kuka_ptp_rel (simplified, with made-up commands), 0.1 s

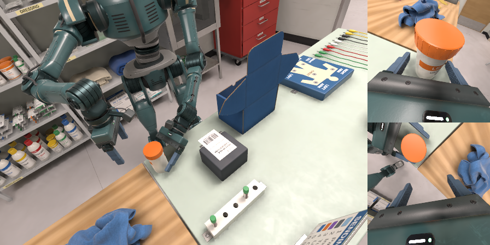R joints 69 34 -64 79 -110 99 -36, 545 -211 975, 1 0 -100, 97 -25 1, 90. L joints 25 -6 -32 62 59 -36 121, 544 -132 836, 44 -80 -41, -88 -48 0, 90. Torso joints 456. Base. Camera 993 -72 1414, -71 11 -70, 34 92 -20

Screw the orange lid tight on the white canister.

L: PTP_REL {A1 0.03, A2 0.03, A3 0.02, A4 0.05, A5 0.01, A6 -0.09, A7 0.03}
L: GRIP(50.1)
